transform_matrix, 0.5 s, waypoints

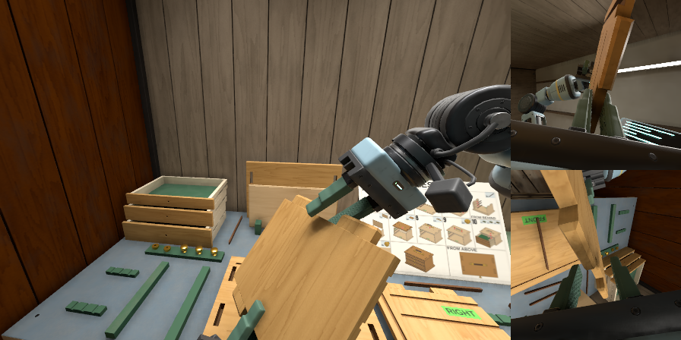R 489 -137 332, 27 64 -72, -10 76 64, 41. L 438 -33 199, 29 -59 75, -10 76 64, 12. Base. Head -4 17. Camera 215 -7 494, 95 -7 -29, -7 -100 0
right matrix: -0.957 -0.104 0.272 0.489 0.100 0.759 0.644 -0.137 -0.273 0.643 -0.716 0.332; gripper: 0.041
left matrix: 0.953 -0.099 0.286 0.438 0.257 0.764 -0.592 -0.033 -0.160 0.637 0.754 0.199; gripper: 0.012
base: 0.000 0.000 0.000
head: -0.072 0.296

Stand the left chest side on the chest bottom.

right matrix: -0.956 -0.100 0.277 0.494 0.106 0.760 0.641 -0.123 -0.275 0.642 -0.716 0.317; gripper: 0.034
left matrix: 0.954 -0.101 0.284 0.438 0.256 0.768 -0.587 -0.033 -0.158 0.632 0.759 0.200; gripper: 0.002
